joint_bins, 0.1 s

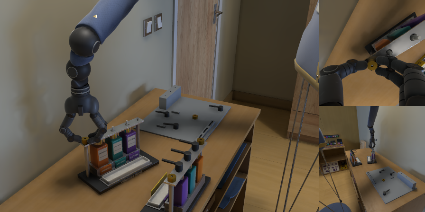R joints 98 10 -132 73 -53 18 -26, 900 -51 165, 0 0 -100, -100 -5 0, 19, tips 0 -22 159, 15 20 160, -15 20 161. Torso joints 876. Base. Camera 705 1090 841, -5 -90 -43, -100 5 1

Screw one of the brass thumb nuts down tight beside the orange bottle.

127 129 131 128 125 126 132 26 128 126 128 128 126 128 128 126 128 128 128 128 128
